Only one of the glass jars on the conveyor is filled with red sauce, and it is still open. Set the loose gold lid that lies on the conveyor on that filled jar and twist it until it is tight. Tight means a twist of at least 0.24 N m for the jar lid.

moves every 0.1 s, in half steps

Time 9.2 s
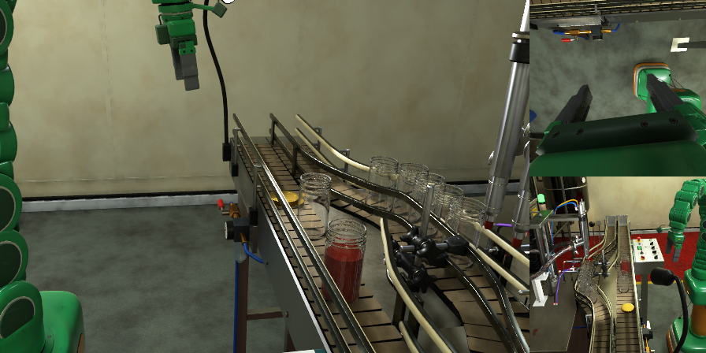C521 R461548513512599508534503406094e425471446

hold
R505500503507502497500
R513504507515508495500
R522506511529516490500
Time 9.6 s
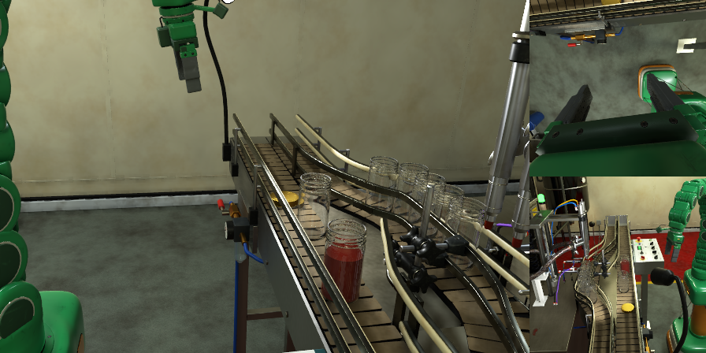C521 R463549514515598515530510405094e424471444

R530506520543524485500
R537508525552534488500
R545508527560544492500
R553512527564550499500
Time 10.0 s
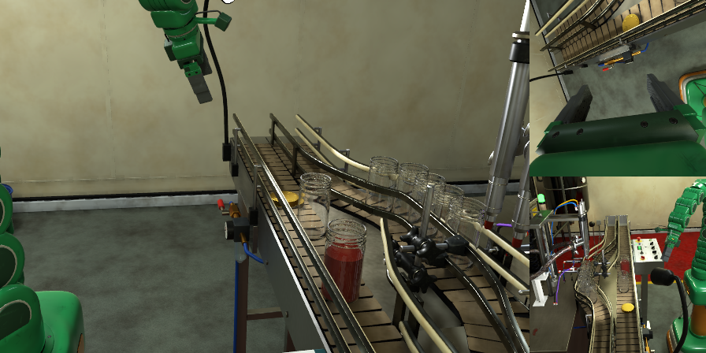C521 R471551519530584544506545411094e419473433

R556512526567554506500
R560510525565558513500
R560512523556560524500
R558520522547560536500
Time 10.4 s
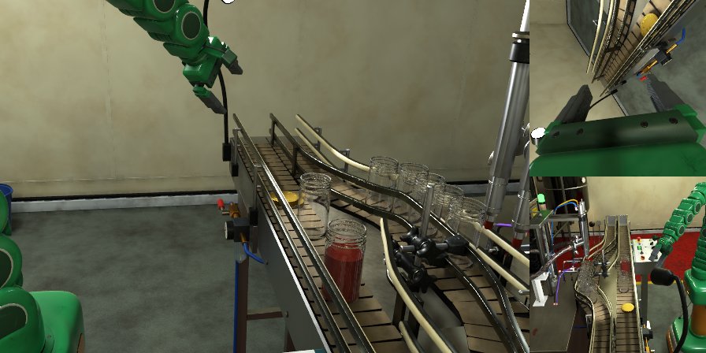C521 R484554525544566561464575444094e418479434

R561520521541558543500
R561520521539558544500
R558520522536556546500
R558524522538556546500
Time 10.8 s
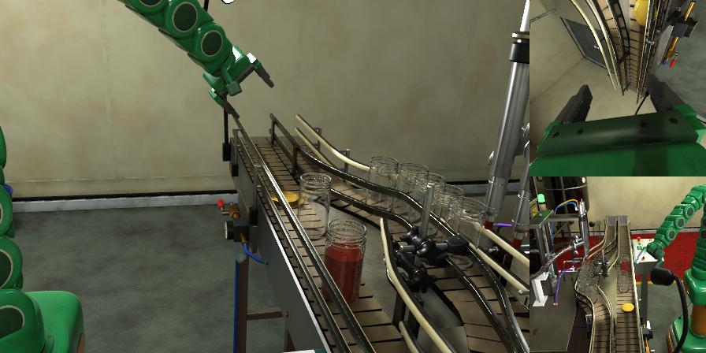C521 R497559530547565560425565489094e424482443

R555526519539556544500
R554530517536556546500
R553536519536556548500
R550536516530558548500
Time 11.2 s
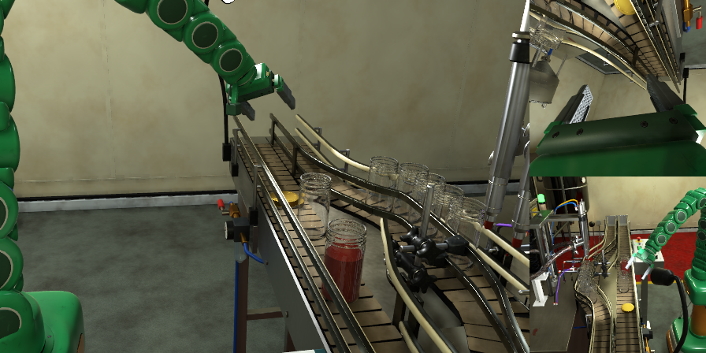C521 R508566534549566557413531538094e432487453

R547540511522560555500
R537546509513556557500e510540587
R529546507508554553500
R523546506501550549500
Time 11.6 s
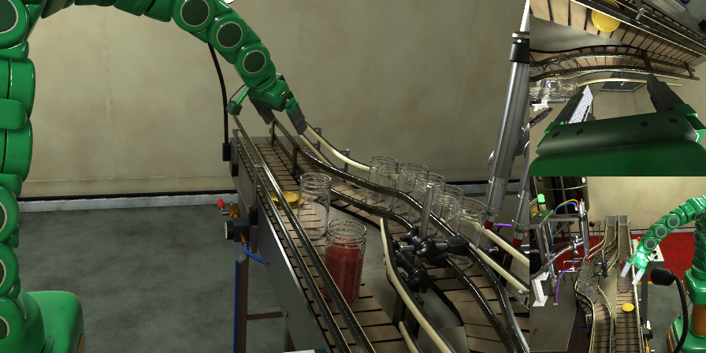C521 R516576536540580544432495573094e434495471

R521548505495548548500
R518554502491548547500
R513554499486542542500
R509554498483534537500
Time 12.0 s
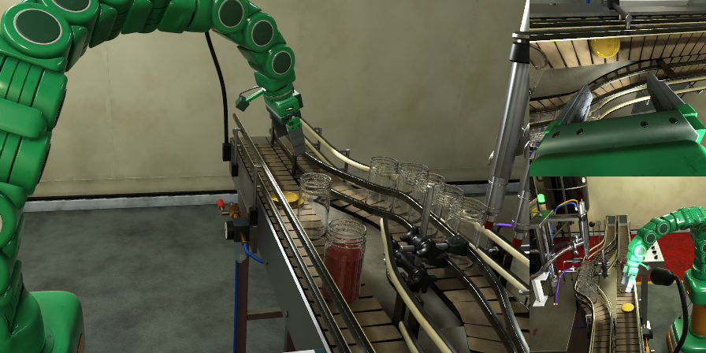C521 R518588537523594524464485592094e447506481

R507550497480528532500
R505544497481520526500
R503536495482512523500
R501536494481508520500
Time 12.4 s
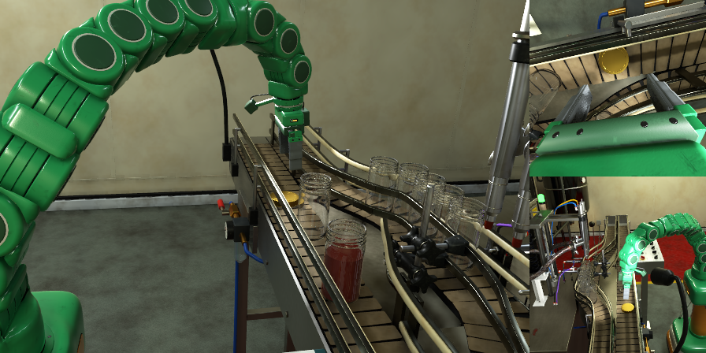C521 R518598536507600507480495598094e465515484

R501532494484504515500
R501530496489500512500
R502524499
R502516500
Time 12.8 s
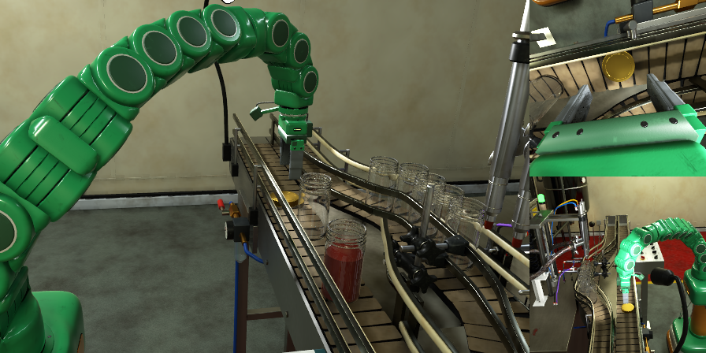C521 R518604535500600500481500598094e475522485

R500506500500500500500
hold
hold
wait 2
R494522501
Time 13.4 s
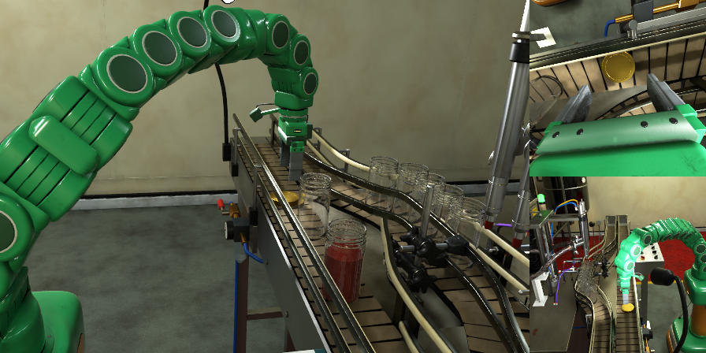C521 R518605535500600500481500598094e475522485

R485546501
R484566500
R490574500
R494562501
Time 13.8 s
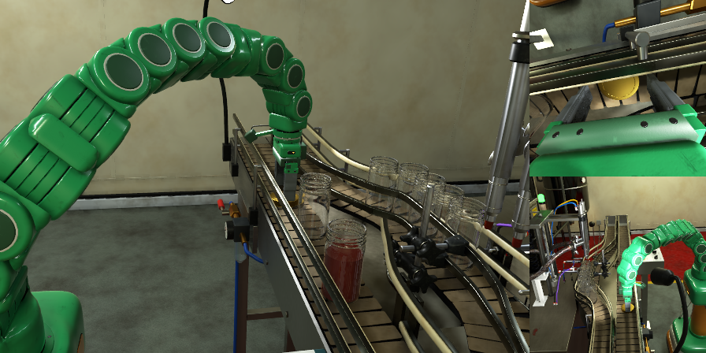C521 R515620535500600500481500598094e472527488

R498540501
R500520500
R500506498
hold
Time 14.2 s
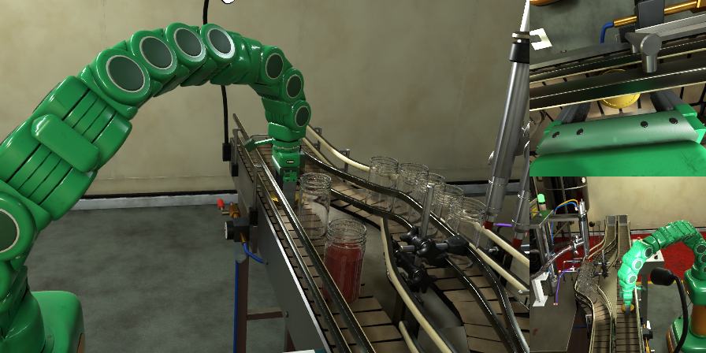C521 R515624536500600500481500598094e472530489

R500498498500500500460
R500500500500500500460
R500500500500500500460
R500500500500500500460
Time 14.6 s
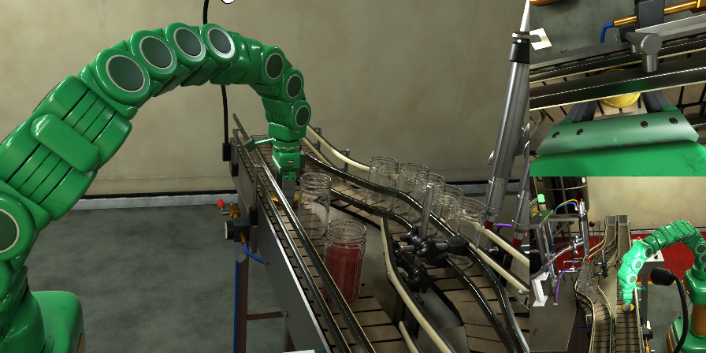C521 R515623536500600500481500598073e472530489

R500500498500500500490
R500500498500500500490
R500500500500500500490
hold
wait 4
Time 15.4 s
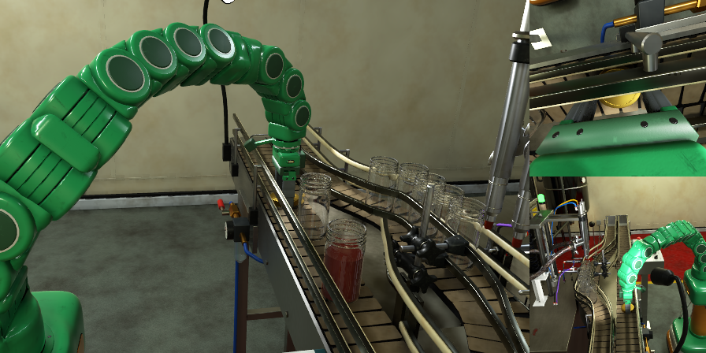C521 R515623536500600500481500598073e472530489

R500486500
R500470500
R502450500
R502434500
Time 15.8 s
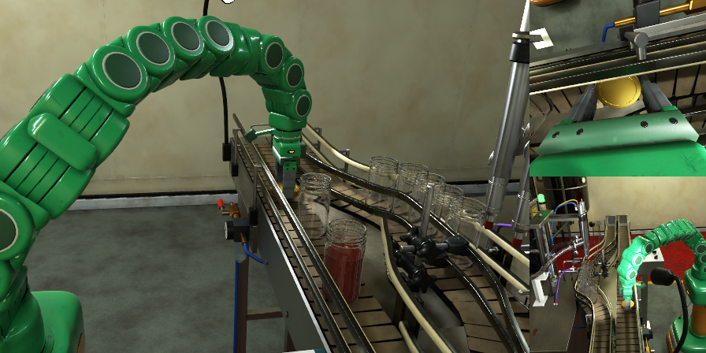C521 R516615535500600500481500598073e472527488

R503420503
R503412503500498500500
R504408501500490502500
R505412495500482502500
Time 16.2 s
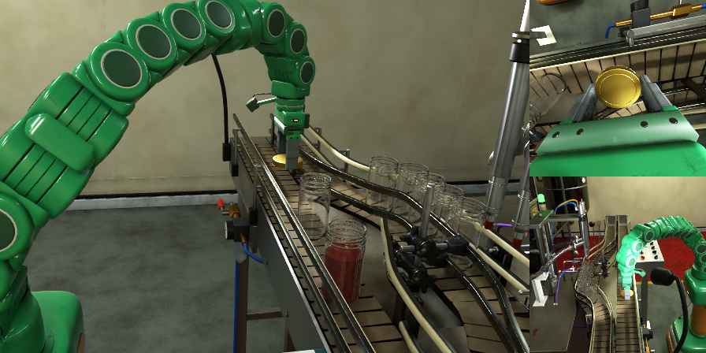C521 R517596535500600500476500597073e473518485

R508414483500466500500e518472467
R510418465500452502500
R514434448500438502500
R517454428498426501500
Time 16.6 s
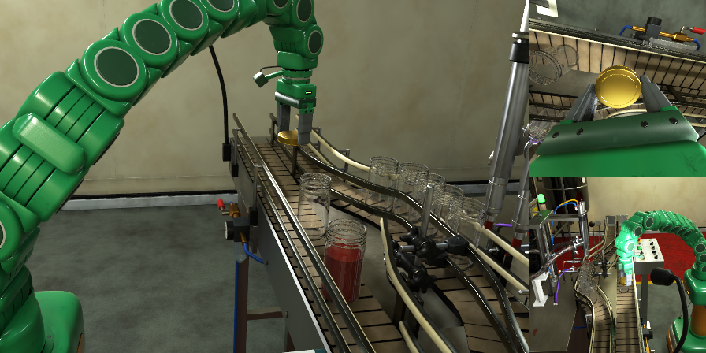C521 R519580526500600500440500580073e475511476

R518472422500422500500
R519484420500426500500e484484455
R519496420498426500500
R517498422498428500500
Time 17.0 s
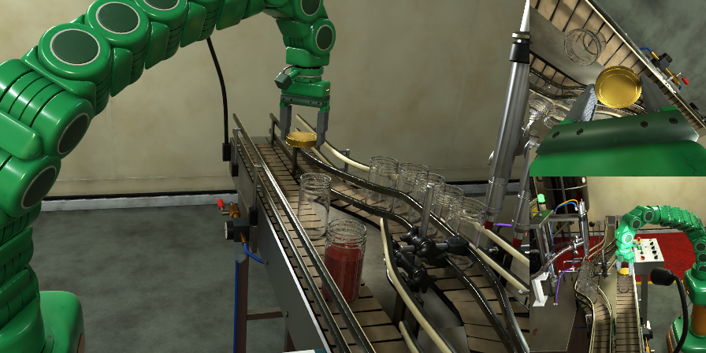C521 R523578509500600500406500535073e471507467

R516500426498430500500
R516498426498428500500
R514500423498428500500
R515500421498428500500
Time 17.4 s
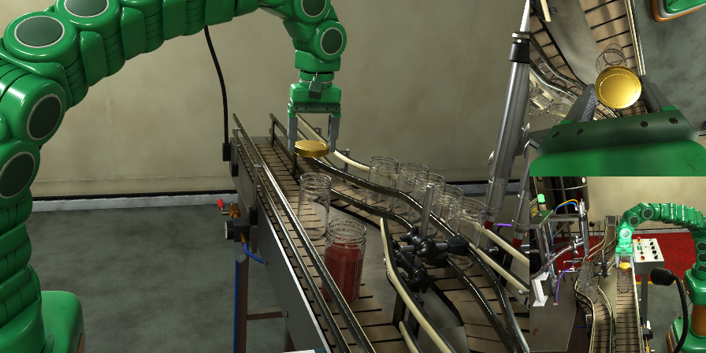C521 R527578493500600501402500483073e466504463

R515502419498426500500
R515500421498424500500
R517500420498426500500
R517500420498424500500
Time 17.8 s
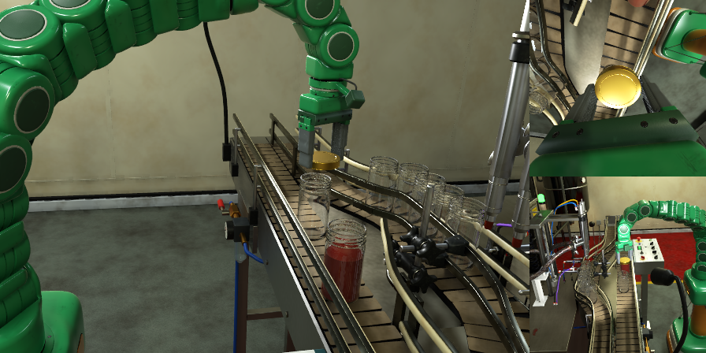C521 R531578476500600501426500433073e465502458

R516502415498424500500
R516502413498428500500
R514502423496440499500
R513502435498454500500
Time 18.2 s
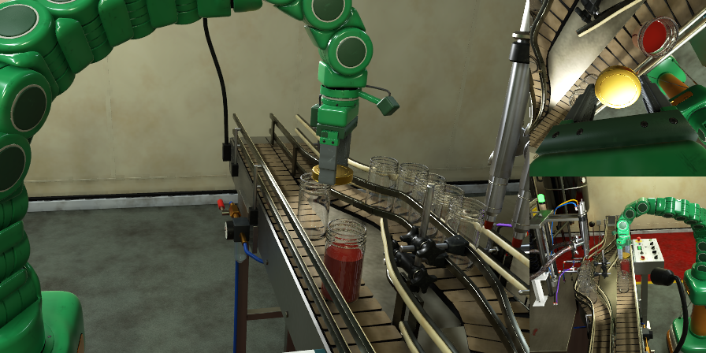C521 R534578458500600500466500406073e467499451

R509502455498472500500
R506502473498484500500
R503500488
R500500498500498500500
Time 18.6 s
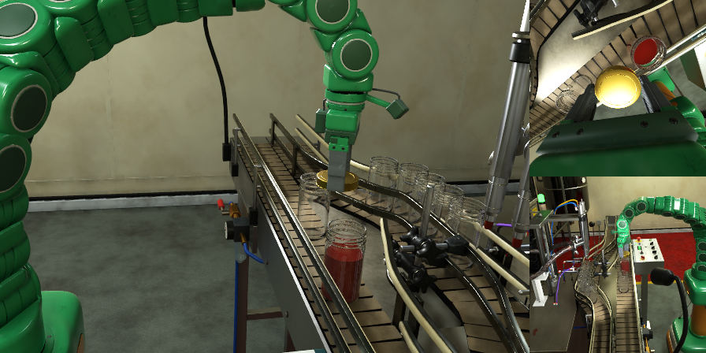C521 R535578453500600500476500403073e469498448

hold
hold
R505502481
R508504459
R508510438
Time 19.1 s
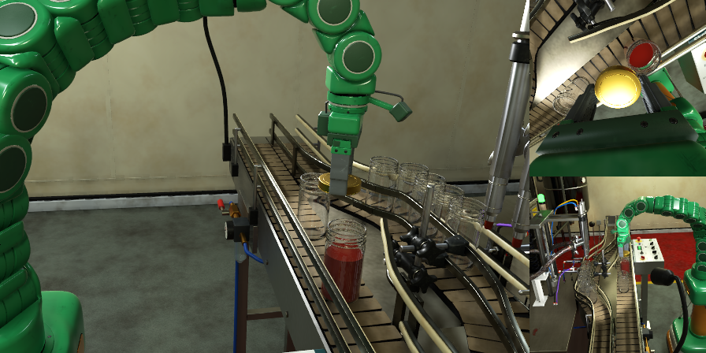C521 R536579449500600500476500403073e470498446

R511520429
R508536438
R506546456
R504542476
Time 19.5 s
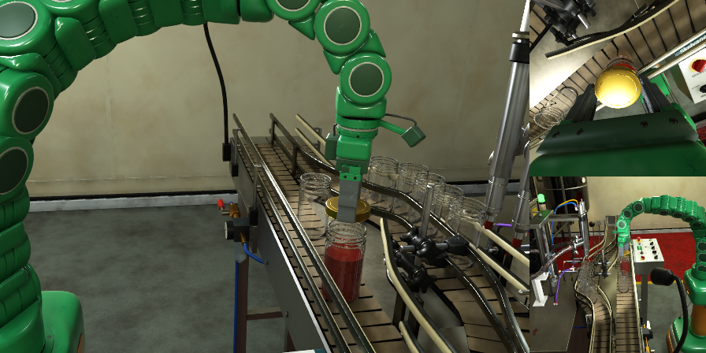C521 R538586436500600501476501403073e473499440

R500532492e504520509
R498524500
R500518500
R500510502
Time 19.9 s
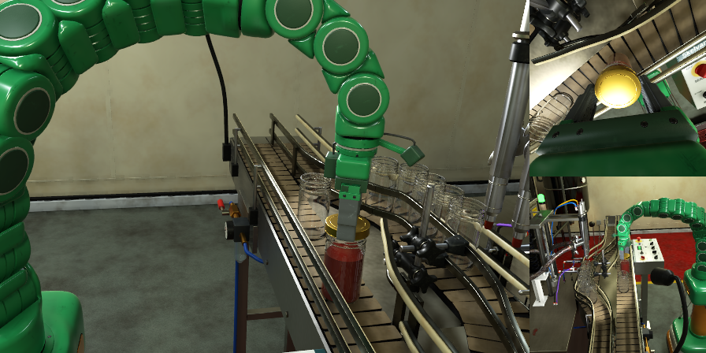C521 R538592435500600500476500403073e474502441

hold
hold
R502508500500526500500
R502510500500558500500
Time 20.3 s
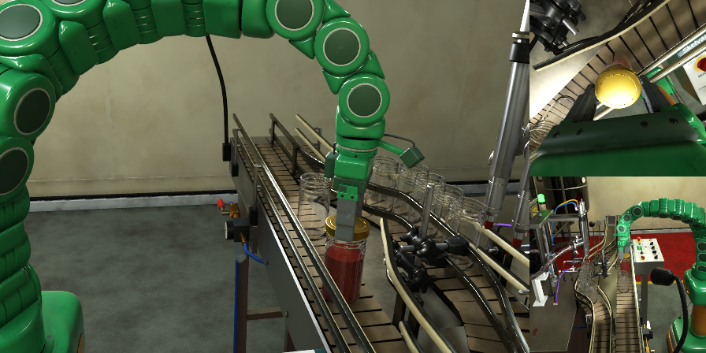C521 R539592435500600500463500407073e474503441

R500510498500584498500
R500510498500598498500
R500510498500606500500e497520512
R500510500500608498500e497522512
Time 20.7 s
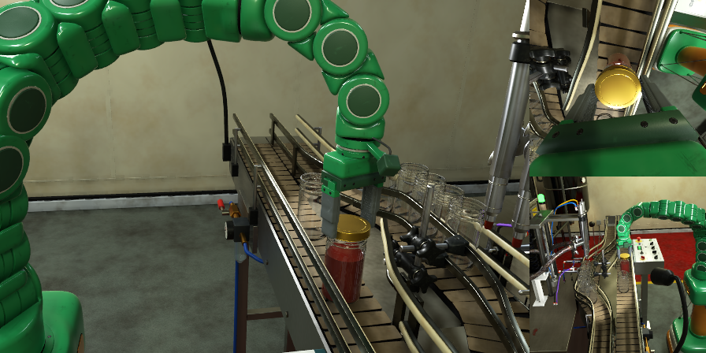C521 R538592435500600500411500455073e474505443

R500510500500608498500
R500510498500606498500
R500510498500608498500
R500510498500610498500
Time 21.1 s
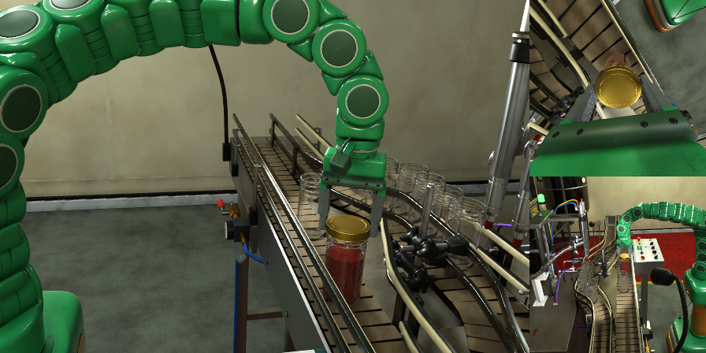C521 R538593435499600500406499533073e474507444

R500510500500608498500
R500510500500608498500e496518509
R500510500501606496500e495520511
R502508500501604496500
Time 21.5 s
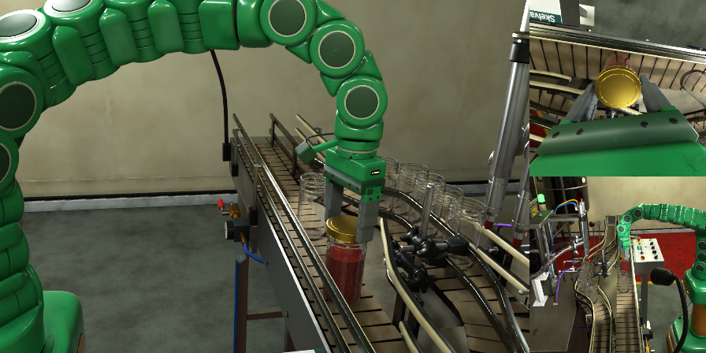C521 R538593435500600500457500590073e473509445

R500508500500602498500
R500508500500598498500e500500502
R500510500500600498500e500500502
R500508502500602500500
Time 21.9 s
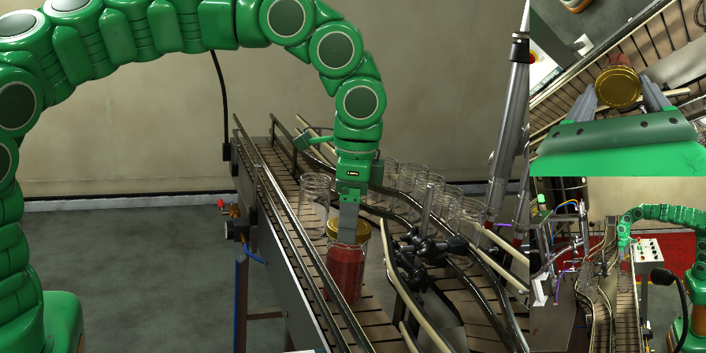C521 R538593435500600500529500596073e473509445

R500508502502602500500
R500508502502600499500
R500510502502600499500e500500500
R500510502502600499500
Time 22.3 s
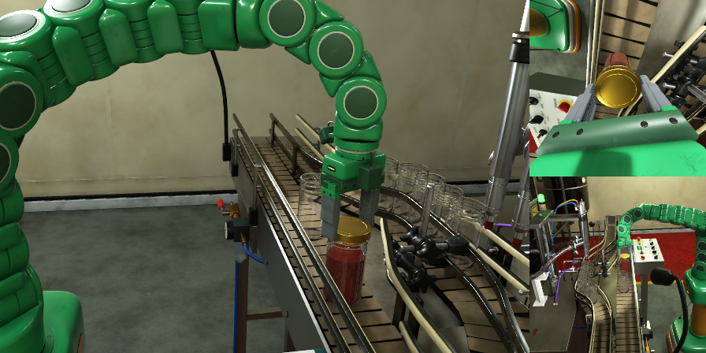C521 R538593435500600499587500550073e473509446

R500510502502600499500
R501508502502600499500
R501508502502596499500
R500508502502584499500e503488495
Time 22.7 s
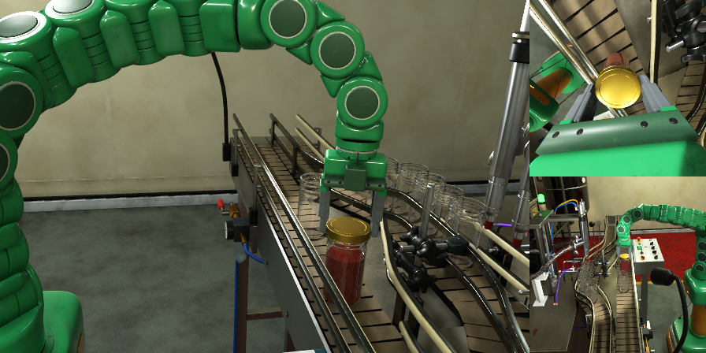C521 R538593435499600499598500481073e473510446

R498508501502568499500e499482494
R489506502502538499500
R484504498
R480502497
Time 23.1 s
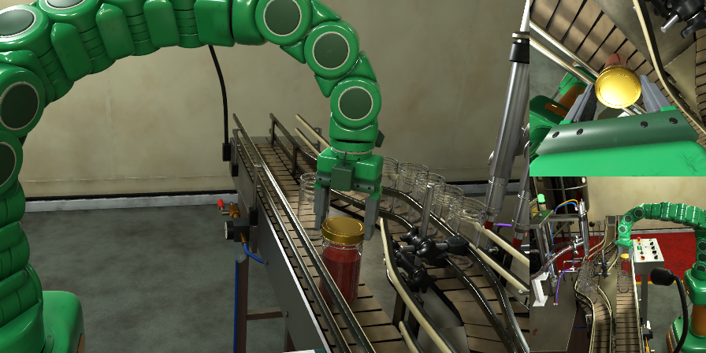C521 R536593435500600500591500459073e472507445

R484504498500500502512
R492504500
hold
hold
R500494500500496500500
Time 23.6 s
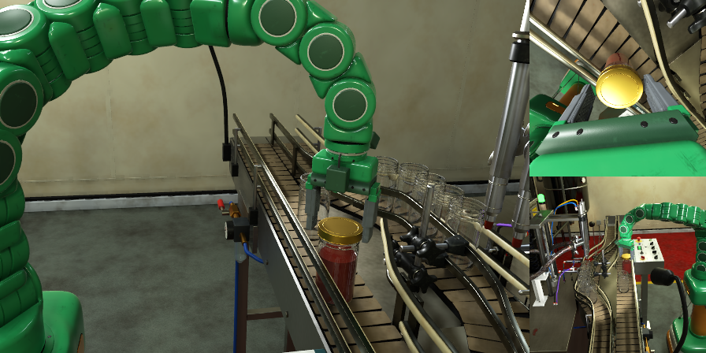C521 R534594434500600500591500459085e470507446

R502478499500474500500
R504468499500448500461
R504474499498422500500
R502488500498408500500
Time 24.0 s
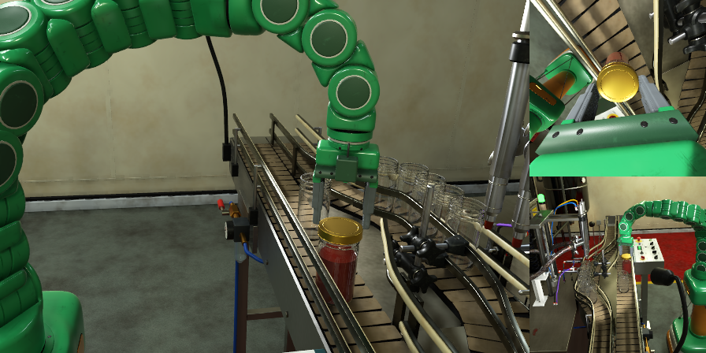C521 R535589434500600500600500494062e470503444

R500496500500402500500
R500500502500410500500
R500502502500432500500e500498500
R498504500500456502500
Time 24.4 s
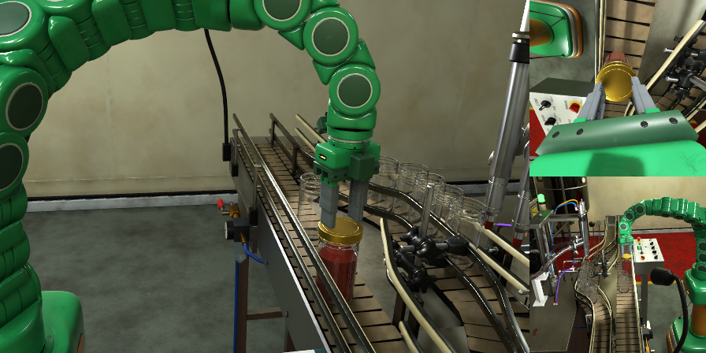C521 R535589434500600500584499555046e470501443

R498502500500478502500
R500500500500494500500
hold
hold
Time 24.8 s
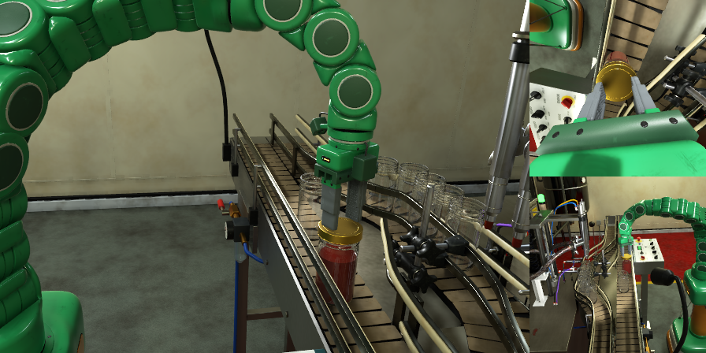C521 R535589434500600500578500562046e471501442

R500508502
R500516502500502500500
R498516501500516500500
R496514499500532500500
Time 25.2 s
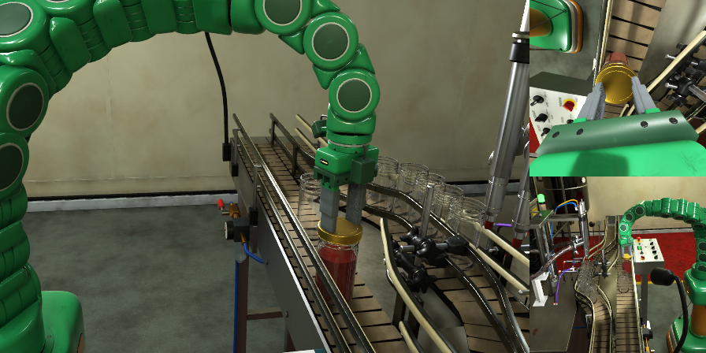C521 R535590435500600500583500556046e471502443

R496516499500546500500
R496518499500556500500
R494518499500562498500
R494518499500564498500
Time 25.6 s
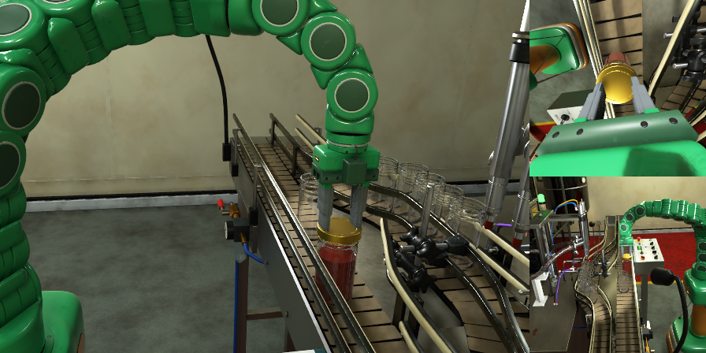C521 R534590434500600500598500519044e470503444

R502500500500480500500
hold
hold
R498500500
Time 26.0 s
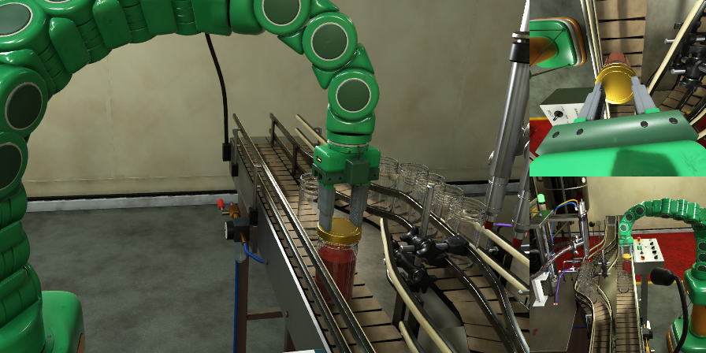C521 R535590435500600500594500534045e470502444

hold
R500504500500504500500
R498510500500510500500
R498514500500524500500
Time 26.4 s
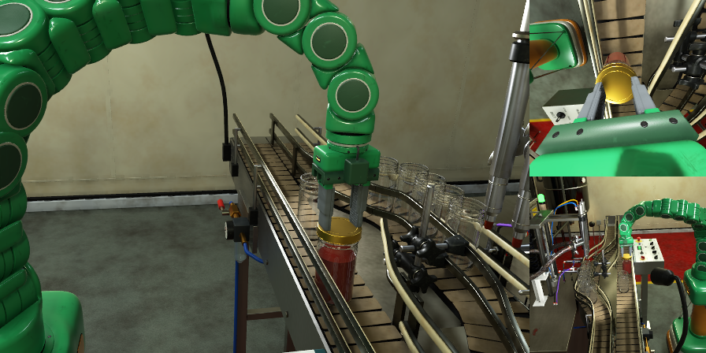C521 R535590434500600500596500529045e470502444

R496516499502544500500
R496518499502560500500
R500500500500500500500
hold
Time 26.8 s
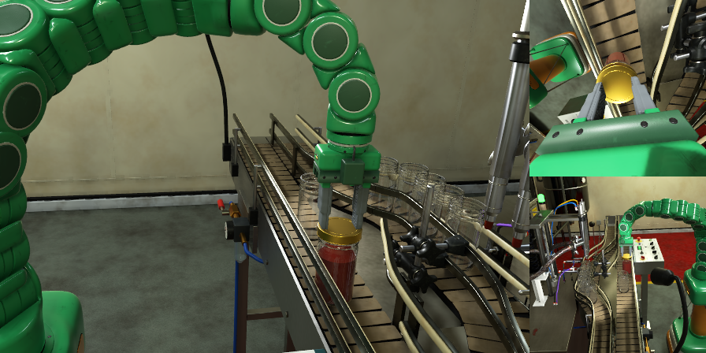C521 R535590434499600500599501516046e471503444

hold
hold
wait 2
R500502500500504500500
R498506500500510498500
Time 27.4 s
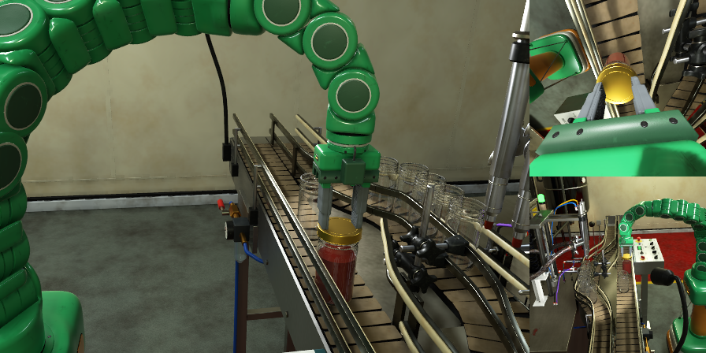C521 R535590435500600500599500515045e471502444

R498508500500520498500
R497510497500532500500
R497512497500544500500
R496512499500552498500
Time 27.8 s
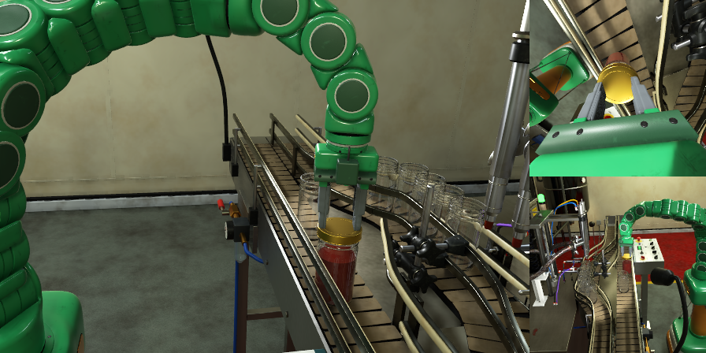C521 R534590434500600500599500490045e470503444

R496512501500554498500
R496512499500556500500
R496514499500558500500
R496514499500558500500
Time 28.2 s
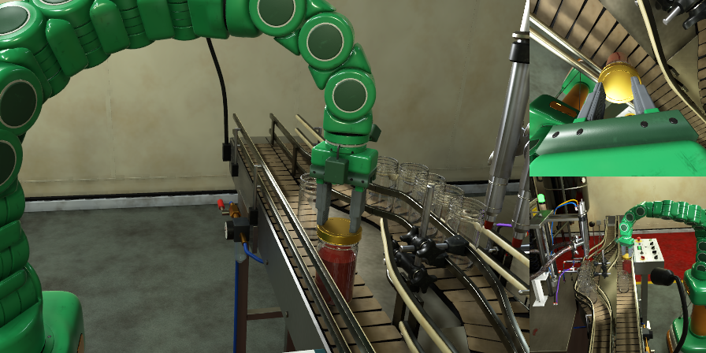C521 R534590434500600500587500452045e469504445

R496514499500560500500
R496514499502560499500
R498514500500556498500
R496514499500554500500
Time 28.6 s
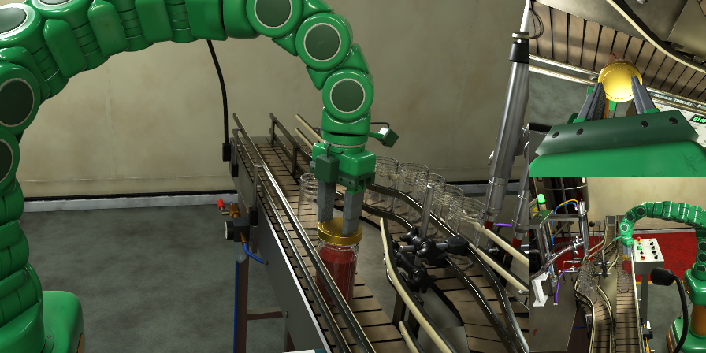C521 R533590434500600500561500420045e469505446

R496516501500548500500e501504502
R496516501500542500500
R498516501500526500500
hold
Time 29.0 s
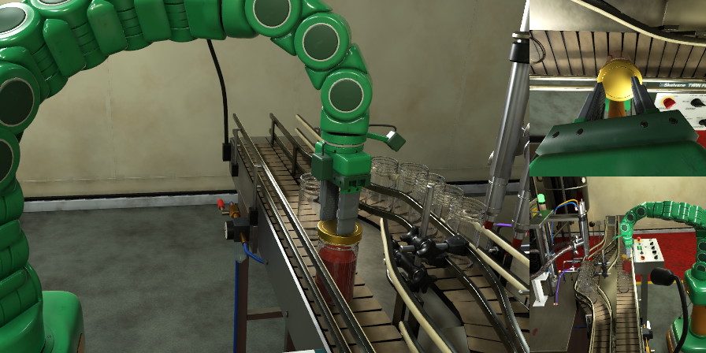C521 R533590434501600500541500409045e468505446

hold
R496516499500514502500
R494516499502528500500
R494516499502540500500
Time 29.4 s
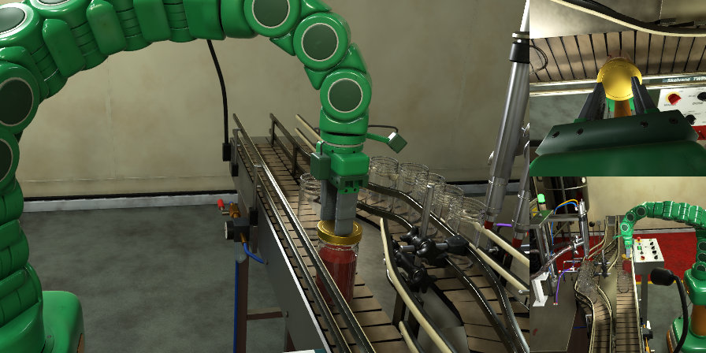C521 R533590434501600500529500404045e468505446

R494516499500548500500
R494518499500546502500
R494518499501540502500
R494518499502526500500
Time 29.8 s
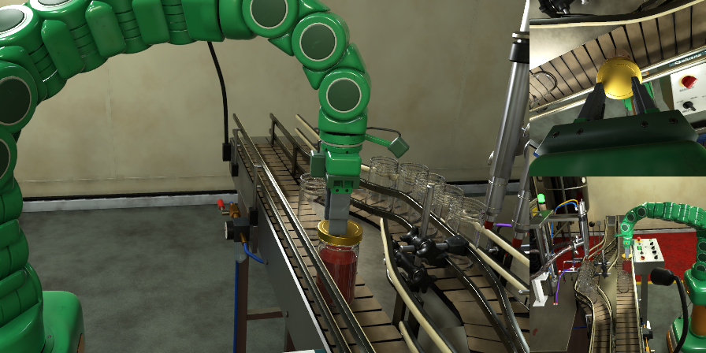C521 R532590434501600500499500400046e467506447

hold
hold
R496504499
R498490500501504502540
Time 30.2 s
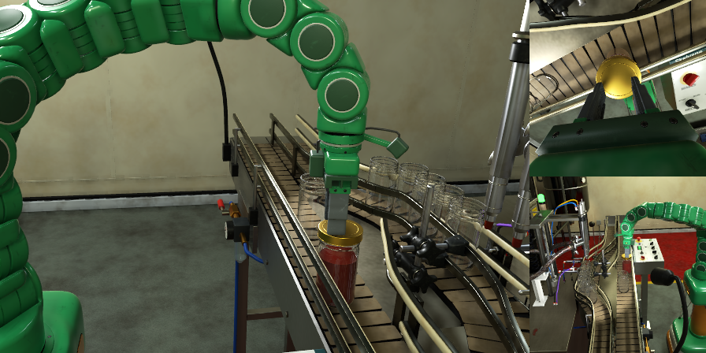C521 R532590434501600500497500400046e467506448

R500468500501502502540
R502444500500500502540
R500432500500500500540
R500428500500502500540e493474488
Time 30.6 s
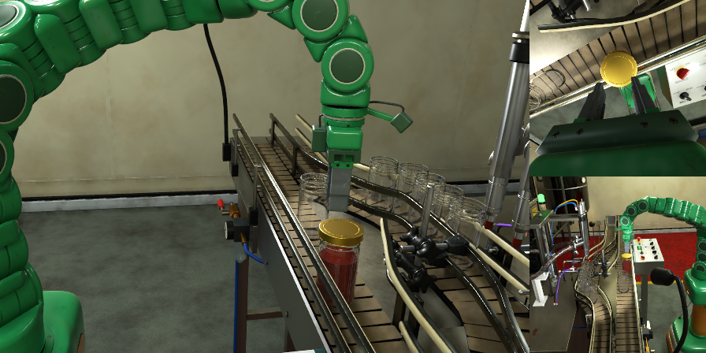C521 R532578434501600500497500400048e466501445

R502438500502502500540e497488493
R500458500502500500539e500498498
R500480498
hold
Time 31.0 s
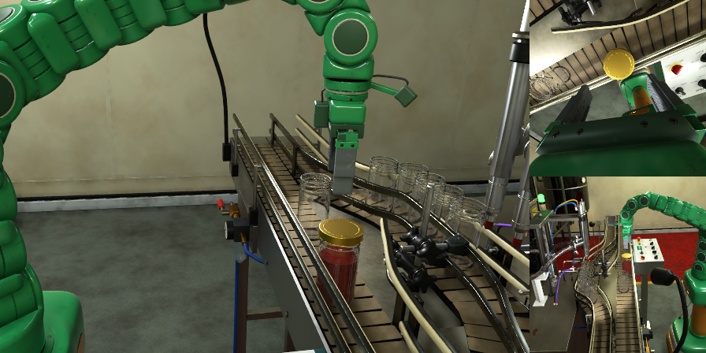C521 R532571434500600500497500400094e465499445

hold
hold
hold
hold
